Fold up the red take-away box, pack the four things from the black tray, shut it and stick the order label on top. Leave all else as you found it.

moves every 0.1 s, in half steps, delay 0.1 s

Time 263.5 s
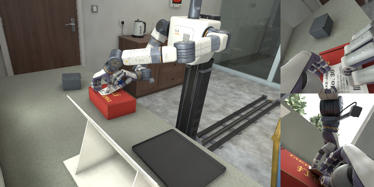C526 R473615506433556452455417468016t516530624i521561625m505561625r488558621l471560610e508624620 L457618498502600498582497443041t515481624i521425626m505423625r488425622l473424609e554554476

R515498511
R531496520t499498500r500502500l501503500 Lm499500500
R538494535t499500500
R535490548t500502500m499500500 Lm499501500
R514480565t501503500e496494558 Li500499500
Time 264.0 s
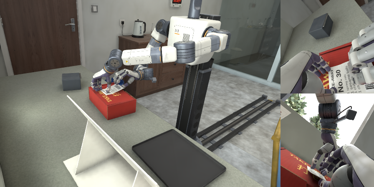C526 R478614510432556452455417468025t514523624i521564625m505563625r487564621l473566609e510625623 L457618498502600498582497443041t515481624i521427626m504424626r488425622l473424609e554554476

R489468581t501503500e479482573 Lm500502500
R470462590t501503500e470472584 L500490498
R466460592t500503500e470466590 L506480500500500498500
R468462592e472458590 L527484514
R470462586e474452589 L548502529
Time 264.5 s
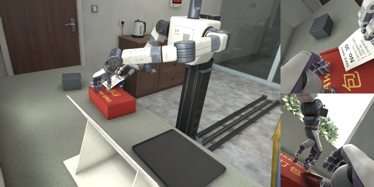C526 R476607529433556452454417468021t515527624i521564625m504563625r487564621l473566609e506621641 L457616498502600498582497443040t515481624i521426626m504425625r488425622l473424609e554553475

R480474559e482464561 L544520527
R490486527t500501501e492482528 L525526516
Re500498504 L508506505
L504480502
L523480516
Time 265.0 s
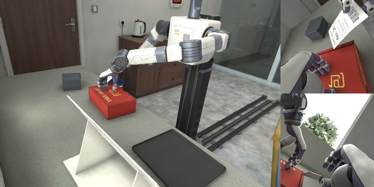C526 R471601541433556452455417468020t515529625i521564625m504563625r487564621l473566609e502614653 L465618503503600498582497443040t515481624i521426625m504426625r488425622l473424609e559551470

L546494531
Rt500499499 L544516529
L525526514
L506506502e500496498
L500476498e504476498
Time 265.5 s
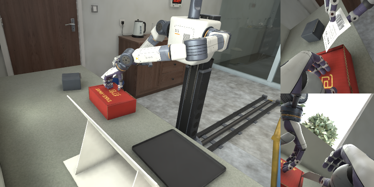C526 R472601541432556452455417468020t515528624i521564625m504563625r487564621l473566609e502614653 L472618507503600498582497443040t515481624i521426626m504426625r488425622l473424609e564549467

L513446483500496500500e521462485
L532432464500490500500e544456471
Rt501500500 L552440437500482502500e571452456
L567462420500478502500
L574476411500474500500
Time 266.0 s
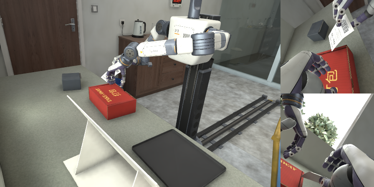C526 R471601541433556452455417468020t515528624i521564625m504563625r487564621l473566609e502614653 L477607501502600498586497448040t515481624i521426626m504426625r488425622l473424609e571540462

L576478409502474500500
L576478409502474500500e601480464
L576480411500474502500e598480472
Rt500500501 L574476411500474502500e598482478
R500500500 L576478411500474500500e599492482
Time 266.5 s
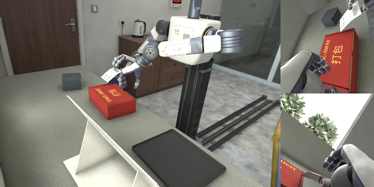C526 R471601541433556452455417468020t516528624i521564625m504563625r487564621l473566609e502614653 L495602479501600500595499468040t515481624i521426626m504426625r488425622l473424609e595535452

Rt499500501 L576478411502474500500e595496488
Rt499500500 L572480412500476500500e587498494
L548486441500484500500
L522494473500492500500
hold
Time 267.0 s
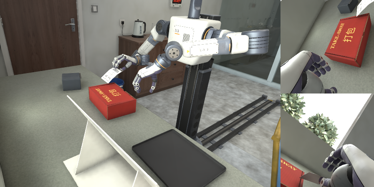C526 R472601541433556452455417467021t515528625i521564625m504563625r487564621l473566609e502614653 L512597459500600500599500488040t515481624i521426626m504426625r488425622l473424609e617534450

hold
hold
hold
Rt500500499
hold
